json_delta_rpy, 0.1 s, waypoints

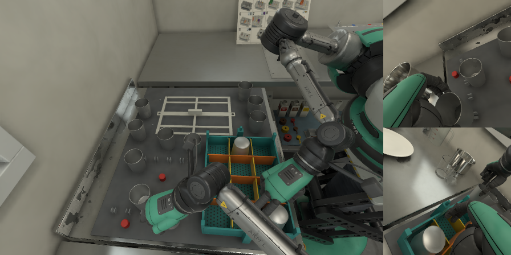R 372 200 108, -1 7 -100, 88 48 2, 79, tips 15 0 124, 24 94 126, 6 94 126, -10 41 63, -22 39 56. L 643 235 110, 1 -9 -100, -96 -26 2, 51, tips 15 -14 124, 25 -79 125, 6 -80 125, -10 -40 61, -21 -39 55. Base. Camera 533 397 624, 11 -66 -74, -99 -9 -7

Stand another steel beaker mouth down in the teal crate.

{"right": {"position": {"x": 20.3, "y": -26.6, "z": 17.2}, "rotation": {"roll": 11.3, "pitch": 5.0, "yaw": -4.0}, "thumb": {"thumb_x": 0.0, "thumb_y": -0.4, "thumb_z": 0.0}, "index": {"index_x": -0.1, "index_y": 0.4, "index_z": 0.0}, "middle": {"middle_x": -0.1, "middle_y": 0.4, "middle_z": 0.0}, "ring": {"ring_x": 0.0, "ring_y": -0.3, "ring_z": 1.4}, "little": {"little_x": 1.0, "little_y": 0.0, "little_z": 2.0}}, "left": {"position": {"x": -17.6, "y": -15.3, "z": 18.2}, "rotation": {"roll": -12.0, "pitch": -0.6, "yaw": -0.4}, "grip": 0.38, "thumb": {"thumb_x": 1.3, "thumb_y": -22.0, "thumb_z": -4.0}, "index": {"index_x": -1.4, "index_y": 12.1, "index_z": -1.9}, "middle": {"middle_x": -0.1, "middle_y": 12.4, "middle_z": -2.9}, "ring": {"ring_x": 0.0, "ring_y": 0.0, "ring_z": -3.0}, "little": {"little_x": 0.0, "little_y": 0.0, "little_z": -2.0}}, "base": {"forward": -0.2, "left": -0.7, "turn_left": 0.0}}
